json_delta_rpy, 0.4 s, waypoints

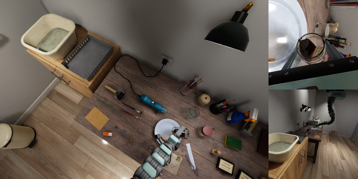R 468 -204 830, 81 -30 -51, 55 8 83, 66. Base. Camera 268 29 1728, 31 18 -93, 51 -86 0

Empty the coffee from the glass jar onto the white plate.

{"arm": {"position": {"x": 1.5, "y": 4.0, "z": 0.9}, "rotation": {"roll": -6.0, "pitch": 0.4, "yaw": 3.0}, "grip": 0.51}}
